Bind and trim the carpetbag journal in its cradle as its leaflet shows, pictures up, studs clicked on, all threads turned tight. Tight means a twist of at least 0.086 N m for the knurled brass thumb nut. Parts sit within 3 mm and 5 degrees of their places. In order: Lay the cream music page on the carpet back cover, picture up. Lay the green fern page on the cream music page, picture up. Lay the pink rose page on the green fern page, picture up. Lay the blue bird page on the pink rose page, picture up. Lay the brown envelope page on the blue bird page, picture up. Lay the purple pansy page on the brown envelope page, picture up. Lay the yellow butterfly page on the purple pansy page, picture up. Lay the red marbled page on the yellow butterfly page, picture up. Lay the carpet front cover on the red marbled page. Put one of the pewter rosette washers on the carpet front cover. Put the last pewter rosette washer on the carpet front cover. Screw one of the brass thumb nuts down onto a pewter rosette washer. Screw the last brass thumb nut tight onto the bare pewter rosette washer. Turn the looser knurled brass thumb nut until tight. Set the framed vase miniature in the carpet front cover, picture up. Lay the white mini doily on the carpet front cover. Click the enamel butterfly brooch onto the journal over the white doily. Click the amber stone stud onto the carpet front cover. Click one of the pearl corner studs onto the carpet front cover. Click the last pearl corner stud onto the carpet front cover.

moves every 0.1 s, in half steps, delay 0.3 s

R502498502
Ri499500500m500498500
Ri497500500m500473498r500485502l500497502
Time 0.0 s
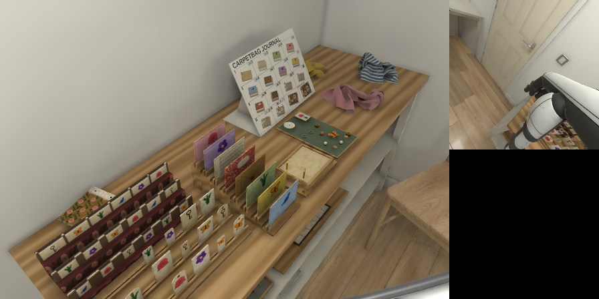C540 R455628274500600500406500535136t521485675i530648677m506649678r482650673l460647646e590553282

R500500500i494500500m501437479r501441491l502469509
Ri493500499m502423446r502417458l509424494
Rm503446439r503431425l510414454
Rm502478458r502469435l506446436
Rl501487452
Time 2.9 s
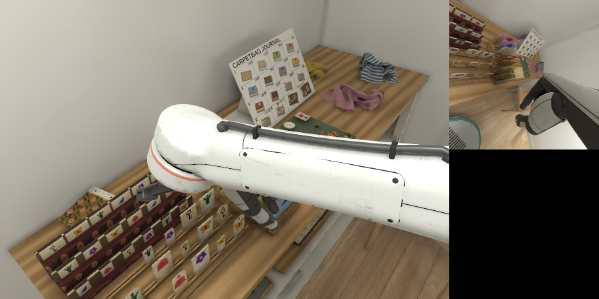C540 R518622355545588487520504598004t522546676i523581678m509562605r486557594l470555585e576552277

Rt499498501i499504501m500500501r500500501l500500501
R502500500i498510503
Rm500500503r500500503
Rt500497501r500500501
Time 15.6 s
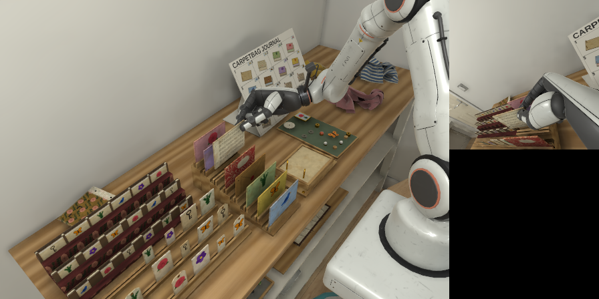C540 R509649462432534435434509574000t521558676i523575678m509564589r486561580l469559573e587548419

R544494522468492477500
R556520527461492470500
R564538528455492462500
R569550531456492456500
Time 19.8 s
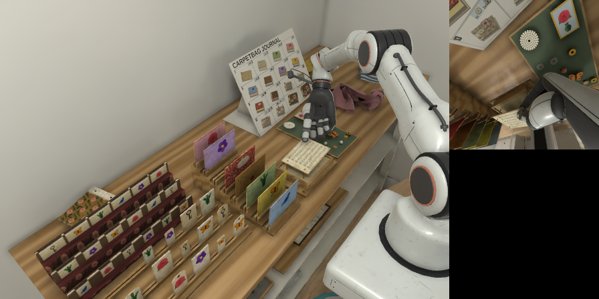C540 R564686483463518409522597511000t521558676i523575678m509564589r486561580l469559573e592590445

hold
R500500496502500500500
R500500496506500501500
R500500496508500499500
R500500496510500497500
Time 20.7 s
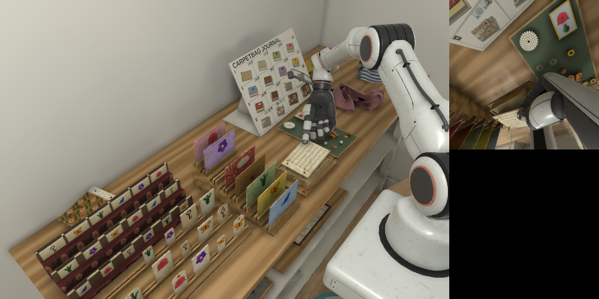C540 R564687483463525410523596517000t521558676i523575678m509564589r486561580l469559573e592586444

R500498498
hold
hold
R500498496t505525490i505474489
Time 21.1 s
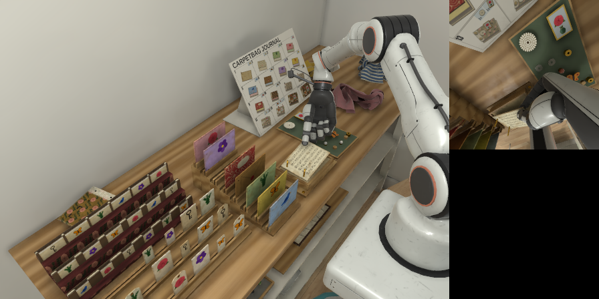C540 R564688483463531412524594523000t521558676i523575678m509564589r486561580l469559573e591581442

Rt501509497i501491497
Rt500499500i500501500
Rt500499500i500501500
Rt500499500i500502500
Rt500498500i500502500
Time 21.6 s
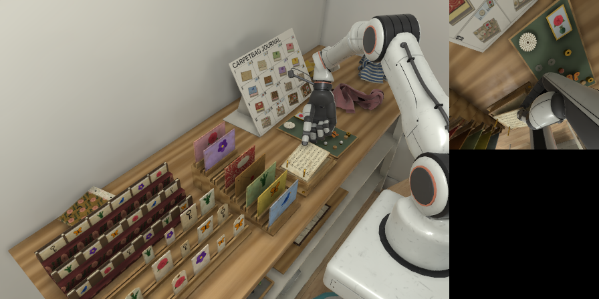C540 R564688482463531412524594523000t521557676i523576678m509564589r486561580l469559573e591580442

Rt500495500i499506500m500499502r500499502l500499502
Rt500494500i499507499m500501505r500498506l500500504
Ri499505500m500499507r500498505l500499505
Rm500498511r500498509l502496506
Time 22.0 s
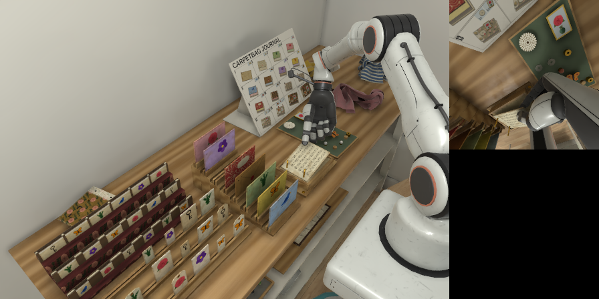C540 R564688482463531412524594523000t521554676i523578678m509564589r486561580l469559573e591580442

Rl502496505
R500498498i499502500m500500503r500499507l501499505
R500496498i499502501m500500503r500500503l500500503
R502494498i499503501r500500502l500500502
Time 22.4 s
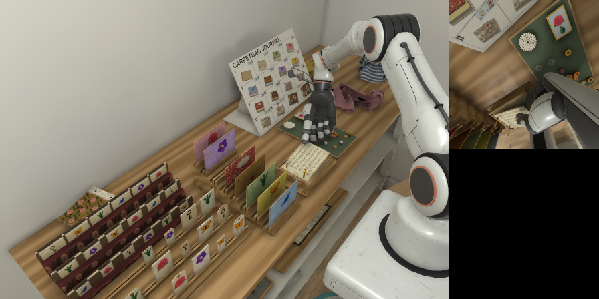C540 R564688482463531412524594523002t521549676i523583678m509562600r486558589l470556579e591580442

R502494500l500500502
R502494504i500500499m499500502
R503496508i500499499
R509496515m500500501
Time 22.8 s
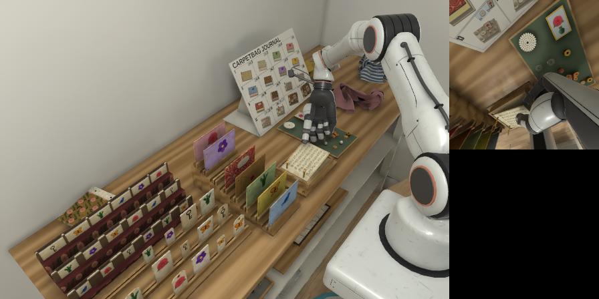C540 R564688483463531412524594523004t521549676i522585679m509562604r486557593l470555583e591580442

R510496519
R510492521
R508486519502498502500
R501478508503496510500
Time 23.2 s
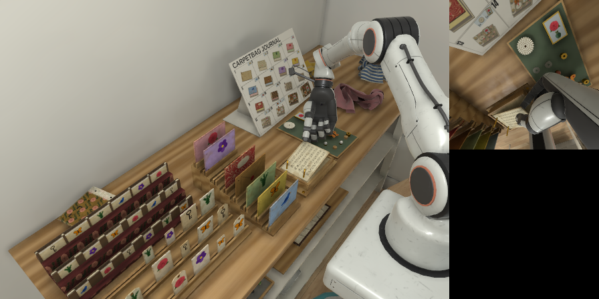C540 R566687486463531412524594523003t521549676i522584678m509562606r486557593l469556585e592582443

R493470493504494520500
R484466476509488531500
R478464462512486541500
R471464451515484550500
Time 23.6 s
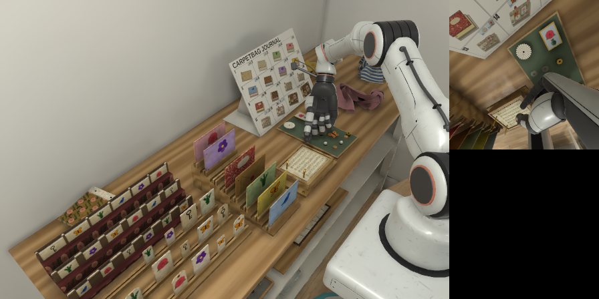C540 R567684489464530412519595525003t521549676i522585678m509562606r486557593l469556585e593584444

R467468445521484554500
R464468440525488553500
R464468436527492551500
R464468434531494549500
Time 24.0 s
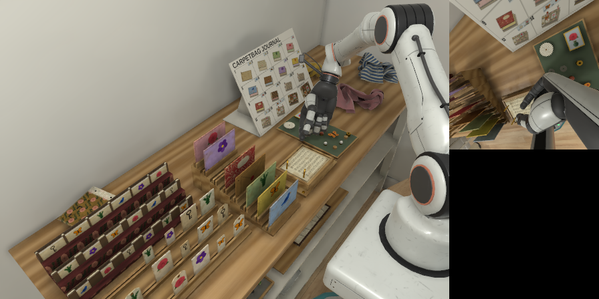C540 R561676480465527410483592535003t521549676i522585678m509562606r486557593l469556585e596574439

R464468434534496545500
R464470434536500542500
R464472434536504540500
R464476436537506534500
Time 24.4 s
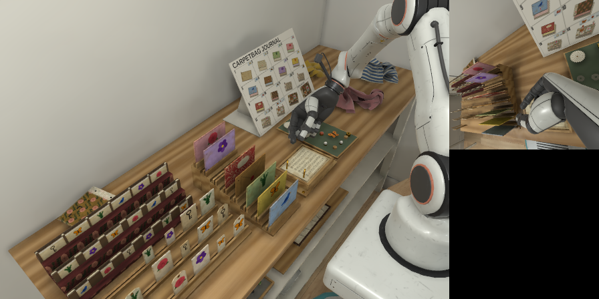C540 R552670467461533414448569550003t521549676i522585678m509562606r486557594l469556585e598560431

R462482438538508528500
R460490438536510524500
R460496440536510520500
R463500450531510515500
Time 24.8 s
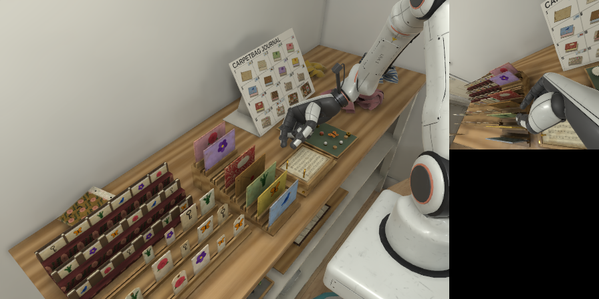C540 R543666455449544426434536567003t521549676i522585678m509562606r486557594l469556585e600548420

R468504459523510510500
R477508470518508506500
R486506481512506503500
R493502491
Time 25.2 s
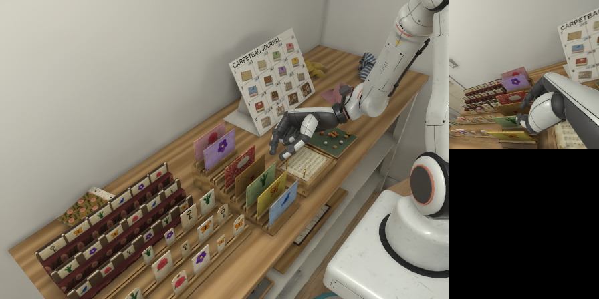C540 R534665444438554443436509577003t521549676i522585678m509562606r486557594l469556585e598541411

hold
hold
hold
hold
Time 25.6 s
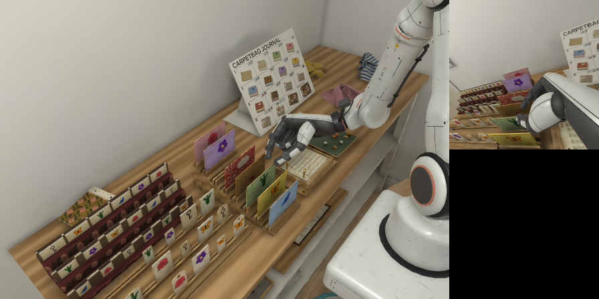C540 R531667441435557449439502579003t521549676i522585678m509562606r486557594l469556585e597539408

hold
hold
R500500500
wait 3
R502506498
R502514498
R502522500
R502528500
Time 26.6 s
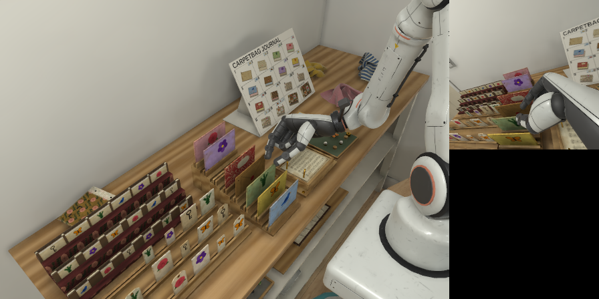C540 R531667442435557449439502579003t521549676i522585678m509562606r486557594l469556585e597540409

R502528500
R500524498
R500516498
R500510498
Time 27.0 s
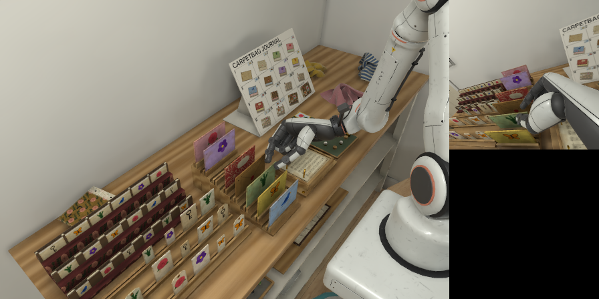C540 R531672442435557449439502579003t521549676i522585678m509562606r486557594l469556585e597543413

hold
hold
hold
Rt500504500i500496500
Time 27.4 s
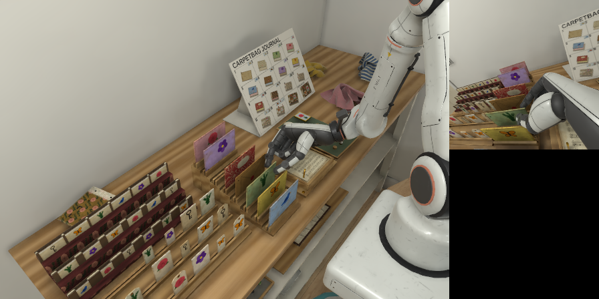C540 R531676442435556449439502579003t521549676i522585678m509562606r486557594l469556585e597546417

hold
Ri500496500
Rt500503500i500496500
Rt500503500i500496500
Rt500503500i501495500
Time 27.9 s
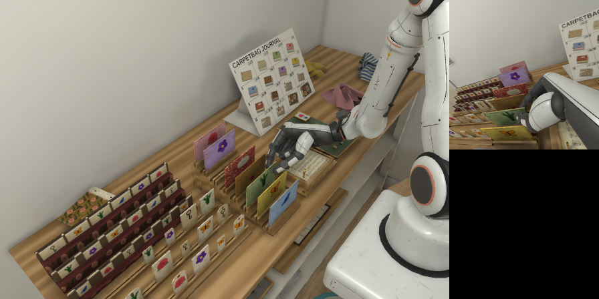C540 R531676442435557449439502579000t521552676i523581678m509562605r486557594l469556585e596546417

Rt500503500i501495500
Rt500499500i500499500
Rt501512496i502488495m500500498r500500498l501500498
Rt503525490i504476489m500499495r500500496l501501496
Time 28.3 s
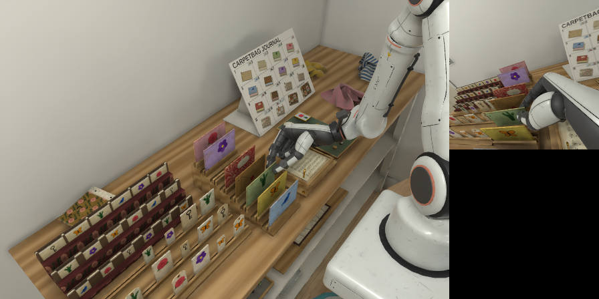C540 R531676442435557449439502579000t521555676i523577679m509562605r486557594l469556585e597545417

Rt504535485i506468484r500500496
Rm500500495r500500496l501501496
R500496500i506468484m500500495r500500496l501501497
R500486500r500500496l501501497
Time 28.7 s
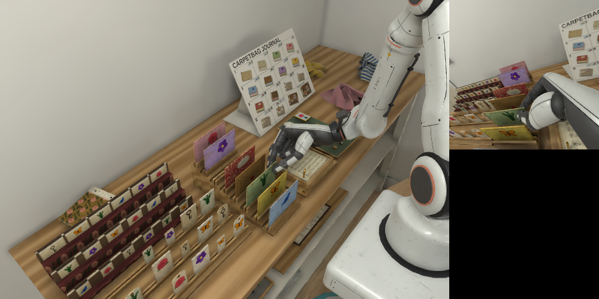C540 R531676442435557449439502579000t521557676i523574678m509562602r486557591l470556582e597545417

R500474498m500500496r500501496l500501497
R500464498m500500496r500501496l500500497
R500464500m500500496r499501496l500501497
R500470500m500500496r499501496l500501497
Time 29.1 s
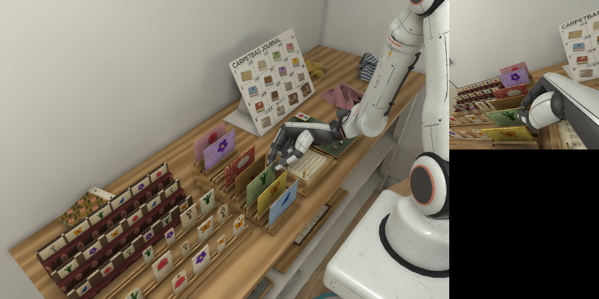C540 R531674442435557449439502579000t521557676i524575678m509562597r486557586l470558578e597545416

R500482498
Rm500501497r500502498l500501498
hold
hold
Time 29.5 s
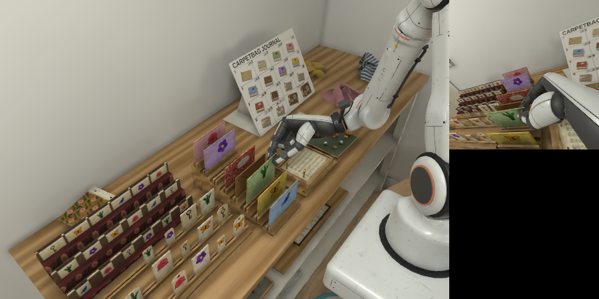C540 R531667442435557449439502579000t521557676i524575678m509562591r486558581l469559574e597540409

R500488500t505532485m500501499r499502499
R500474498
R500456498
R502442500
R506434505496498498500
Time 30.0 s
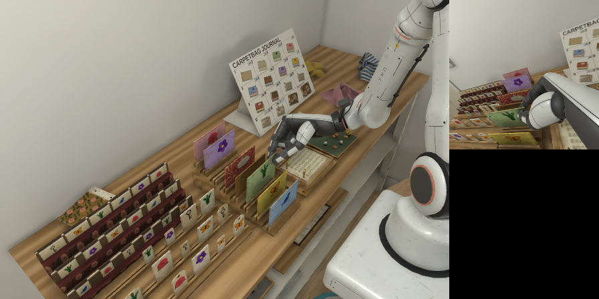C540 R531666442435557449439502579000t522558676i524575678m509563589r486560580l469560572e597539408

R509436513490496495500
R514454525483492490500
R521476536475488486500
R529500549468488479500
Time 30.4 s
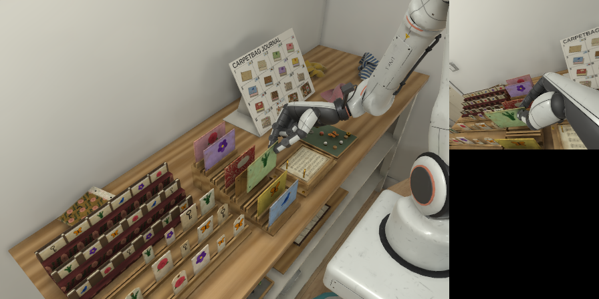C540 R532655442436557449439503579000t522558675i524575678m509564589r485561579l469560572e598533397

R535516556462488472500
R536526560461488466500
R537532558461488462500
R535538556464490458500
